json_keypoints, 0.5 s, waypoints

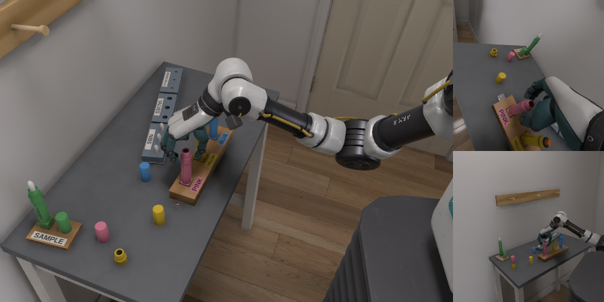R 501 -330 120, 0 -1 -100, 96 29 -1, 36, tips 15 21 124, 23 72 126, 6 73 125, -10 40 66, -21 39 59. Base. Camera 377 353 833, 3 -71 -71, -99 -10 5
{"arm": {"points": [501.1, -329.4, 240.0, 473.5, -338.3, 120.2, 527.6, -322.2, 119.8], "thumb": [14.9, 21.0, 124.0], "index": [23.5, 72.4, 125.7], "middle": [6.2, 72.6, 125.2], "ring": [-9.8, 40.3, 65.9], "little": [-21.3, 38.7, 59.4]}, "base": [0.0, 0.0, 0.000]}

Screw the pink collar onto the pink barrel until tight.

{"arm": {"points": [501.7, -330.7, 239.4, 482.1, -336.5, 119.6, 519.8, -325.4, 119.3], "thumb": [14.9, 29.9, 124.0], "index": [23.5, 66.4, 124.7], "middle": [6.2, 64.2, 125.2], "ring": [-9.8, 40.2, 65.7], "little": [-21.3, 39.0, 58.7]}, "base": [-0.1, -0.2, 0.000]}
